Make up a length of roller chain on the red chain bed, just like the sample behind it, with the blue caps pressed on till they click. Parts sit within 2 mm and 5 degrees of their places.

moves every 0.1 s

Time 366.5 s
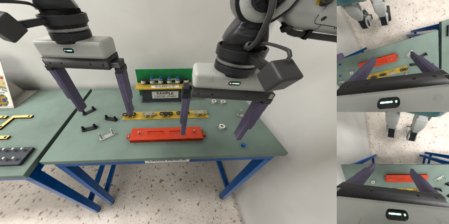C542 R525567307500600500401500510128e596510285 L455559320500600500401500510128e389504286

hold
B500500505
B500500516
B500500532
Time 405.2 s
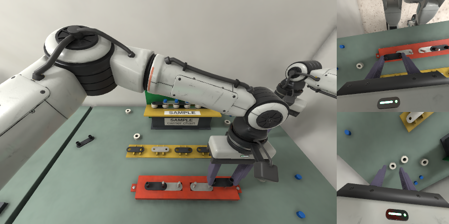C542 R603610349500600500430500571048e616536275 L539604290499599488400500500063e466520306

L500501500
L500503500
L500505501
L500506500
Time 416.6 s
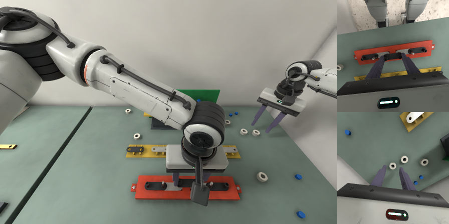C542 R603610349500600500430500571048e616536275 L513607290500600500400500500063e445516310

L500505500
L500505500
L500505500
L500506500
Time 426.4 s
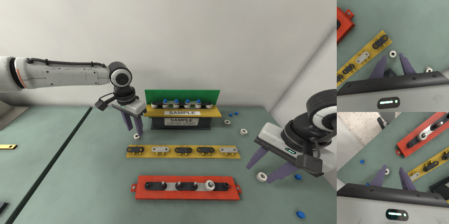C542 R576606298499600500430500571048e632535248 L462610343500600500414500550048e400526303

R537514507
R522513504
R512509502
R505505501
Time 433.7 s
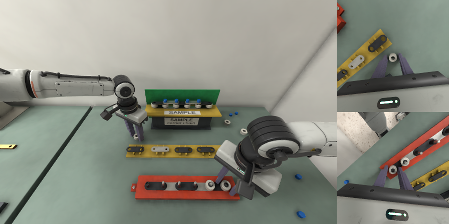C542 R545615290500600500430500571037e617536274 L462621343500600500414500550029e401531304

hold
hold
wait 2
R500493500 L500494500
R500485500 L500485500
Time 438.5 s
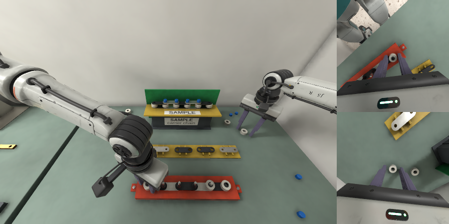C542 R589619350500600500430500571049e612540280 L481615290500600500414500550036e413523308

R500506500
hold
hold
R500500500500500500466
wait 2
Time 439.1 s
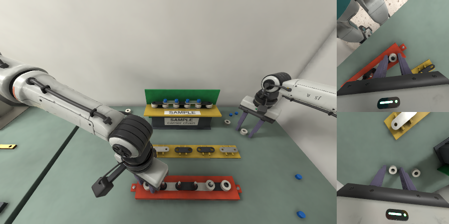C542 R589621350500600500430500571049e612540280 L481615291500600500414500550036e413523308

hold
hold
hold
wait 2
R500493501 L500493500
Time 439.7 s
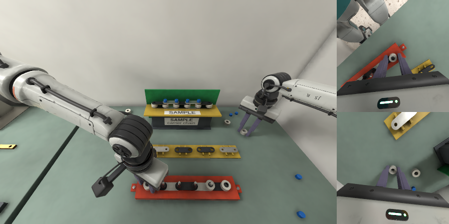C542 R589621350500600500430500571027e611540280 L481615290500600500414500550036e413522308

R500484500 L500485500
R499471499 L499477501
R496463496 L498474503500500500512e493483493
R488466490 L493481510500498500500
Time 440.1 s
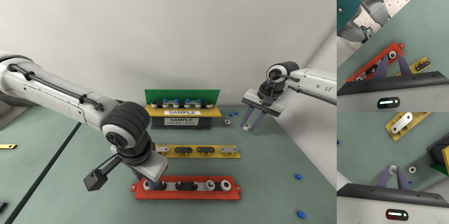C542 R588610350500600500430500571027e612536279 L481606291500600500414500550036e410518306

R479476482 L485491520501496500500
R467488472 L477497534501494500500
R457496463 L471499546501492499500
R451500458 L467501553501491499500
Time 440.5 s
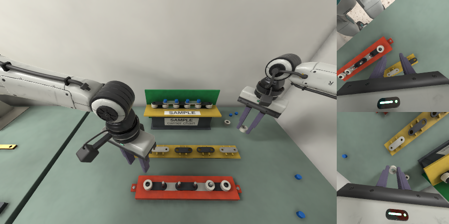C542 R572603336501600501430500571027e616532275 L470604308501600501409501541048e395520298

R449500456 L466501558502491500500e477506486
R448500455 L468500561502490500500e486504491
R447501454 L470499562503490500500e493505496
R447501454 L472500563503490500500e501506502
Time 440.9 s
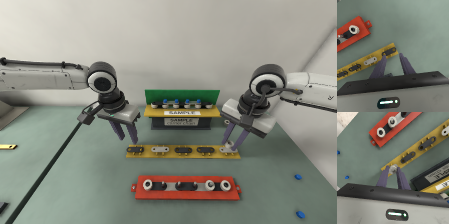C542 R552603319501600501430500571027e614531277 L458604331502600503404501529048e391522296

R447501455 L474501564503490500500e508505507
R447501455 L477500565503490500500e515504512
R449501457 L480500566503490501500e521506516
R457503463 L482501566503490501500e528509520
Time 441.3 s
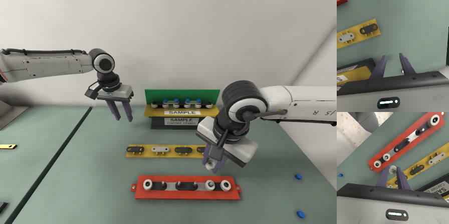C542 R528604298501600501430500571027e600529289 L446604362501600506401500512048e399526303

R466505471 L485503565503491500500e534510521
R478506481 L490508556503492500500e536513520
R488504490 L493513544503494501500e534516517
R495502496 L497514528503496501500e524513511
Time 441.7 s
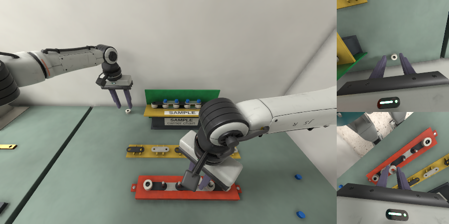C542 R520606291501600500430500571027e594530292 L441607382500600507400500502048e411531309

L500511516
hold
L502501503501500500500
hold
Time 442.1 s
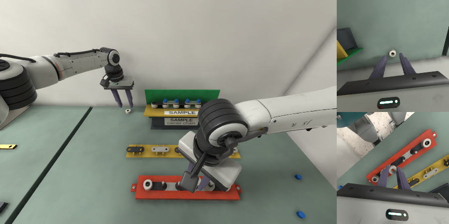C542 R519606290500600500430500571027e594530292 L441610386500600509400500500048e415533310

L501501500
hold
R500501500
hold
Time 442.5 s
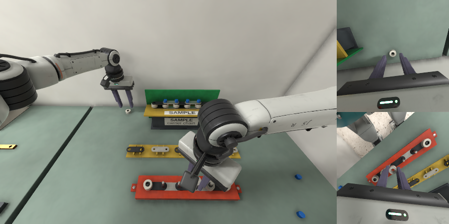C542 R519606290500600500430500571027e594530292 L441610386500600509400500500048e415533310

R500503500
R500505500
R500506500
R500506500
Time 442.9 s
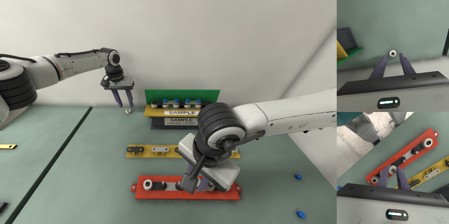C542 R519608290500600500430500571027e594531292 L441610386500600509400500500048e415533310

R500506500
R500505500
R500505500
R500506500
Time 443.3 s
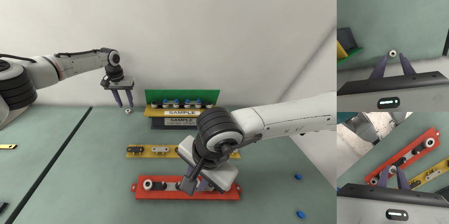C542 R519610290500600500430500571027e594533293 L441610386500600509400500500048e415533310

R500506500
R500505500
R500505500
R500506500
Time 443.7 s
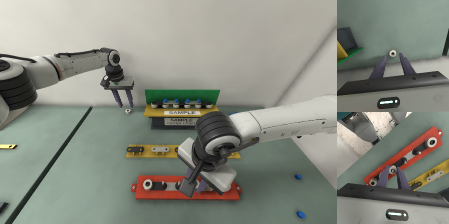C542 R519613290500600500430500571027e594534293 L441610386500600509400500500048e415533310

R500506500
R500506500
R500505500
R500503500
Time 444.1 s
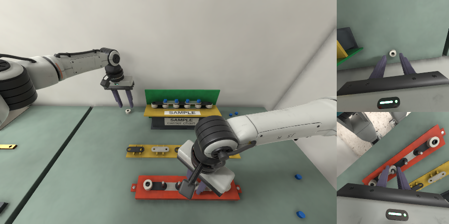C542 R519615290500600500430500571027e593536293 L441610386500600509400500500048e415533310

hold
hold
R500500500500500500510 L500505500
R500500500500500500509 L500510501
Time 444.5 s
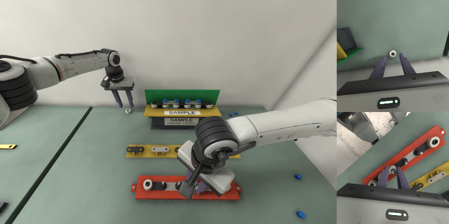C542 R519615290500600500430500571027e593536293 L441612386500600509400500500048e415533310

L500518501
L500523501
L500520500
L500513500
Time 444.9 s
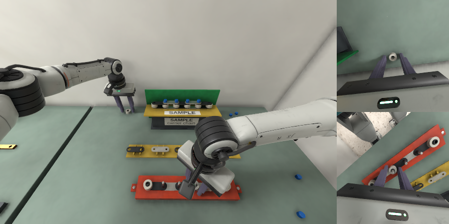C542 R519615290500600500430500571036e593536293 L441620386500600509400500500048e416538311

L500506500
hold
hold
L500500500500500500467
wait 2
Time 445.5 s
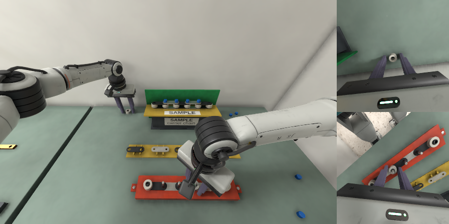C542 R519615290500600500430500571036e593536293 L441621387500600509400500501045e416539311

hold
hold
hold
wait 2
R500493500 L500494500
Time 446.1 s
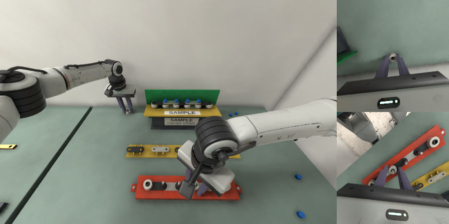C542 R519615290500600500430500571036e593536293 L441621386500600509400500501027e416539311

R500485500 L500486500
R501477501e501485498 L500473499
R504474501500500500512e506481495 L501466497
R514481502500502500500e515488490 L503467489500501500500e487478494
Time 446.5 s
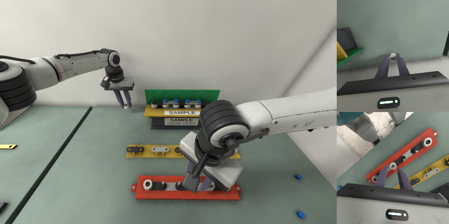C542 R521605291500600500430500571036e595530292 L442609386500600510400500501027e414533310

R526491505500503500500 L507475478499503500500e481479491
R542497510500505500500 L511484465499505500500e472482486
R554500516500507500500 L515495453499507500500e469488484
R560500523500509500500 L520499446499508500500e471490483
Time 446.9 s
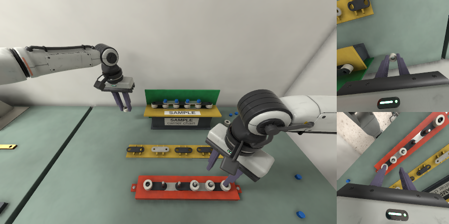C542 R540604296499600500437499577048e611530280 L447603369500600510400499509027e403526304

R562500529500510499500 L523500441499508500500e476491484
R559501537500510499500 L525500440499509499500e482492487
R553501544500511499500 L527501441498509499500
R545500552500511499500 L529501442498509500500
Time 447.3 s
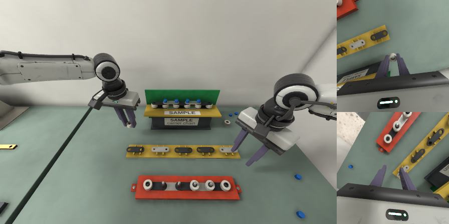C542 R565604313499600500450500587048e623532266 L458603343502600510402500522027e394522298

R537500559500511499500 L531501443499509500500
R527500564501511499500 L532501443499509500500e508492503
R518501568501510499500 L534500445498509500500e516491508
R509501569501509499500 L535500447498509500500e521491511
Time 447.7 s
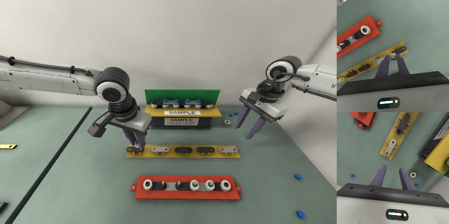C542 R576604341499600499464501593048e616533275 L472603319502600509406499535027e397519300

R502502567501509499500 L536501449499509499500
R497508558502508499500 L537501450499508499500
R494514547502506499500 L538502452499508500500
R494515532 L534504459499507500500
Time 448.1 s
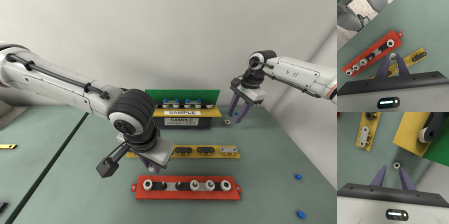C542 R575609364499600499474501597048e595537292 L489604296503600509412499547027e417515307

R495512518502501499500 L527505468499506499500
R496506508 L517504479
R498502503 L510503490499502499500
L505502496
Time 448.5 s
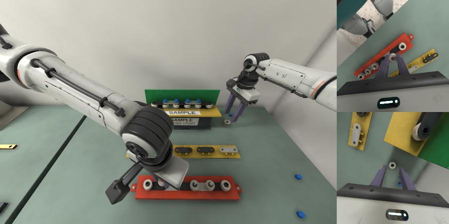C542 R574610366500600500474500597048e593538293 L494605291504600507414500550027e423516309

hold
L500500500
hold
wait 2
R499500501
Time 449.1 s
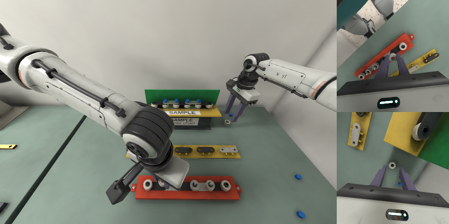C542 R574610366500600500474500597048e593538293 L494606290505600507414500550027e423516309

hold
hold
hold
L500500500501500500500
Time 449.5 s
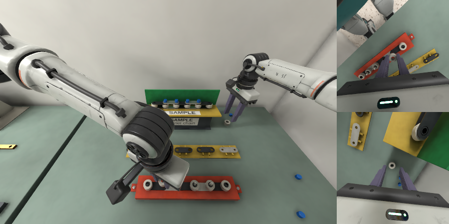C542 R574610366500600500474500597048e592538293 L494606291505600507414500550027e423516309

L500501500
L500502500
L500504500e502499500
L500505500
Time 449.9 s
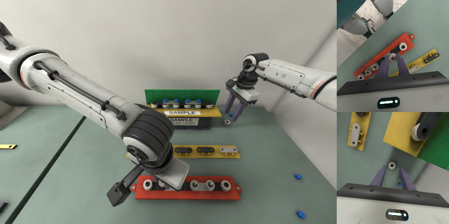C542 R574610366500600500474500597048e593538293 L494607291505600508414500550027e424516309

L500506500
L500506500
L500506500
L500505500
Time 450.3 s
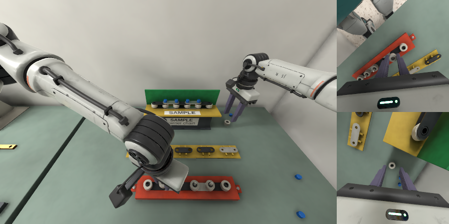C542 R574610366500600500474500597048e593538293 L494610290504600508414500550027e425517310

L500505500
L500506500
L500506500
L500506500
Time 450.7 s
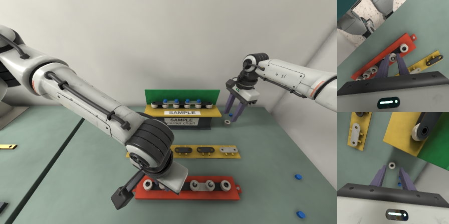C542 R574610366500600500474500597048e593538293 L494612290505600508414500550027e425519310

L500505500
L500505500
L500506500
L500506500
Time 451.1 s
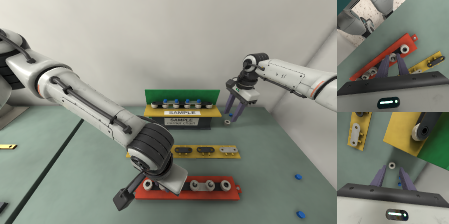C542 R574610366500600500474500597048e593538293 L494615291505600508414500550027e426521311

L500505500
hold
L500500500
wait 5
R499505498 L500500500500500500510
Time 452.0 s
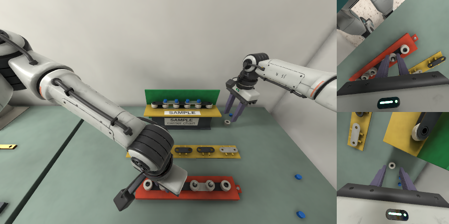C542 R574610366500600500474500597048e593538293 L494615291505600508414500550027e426521311

R498510496 L500500500500500500509
R499518497
R500524499
R500522500
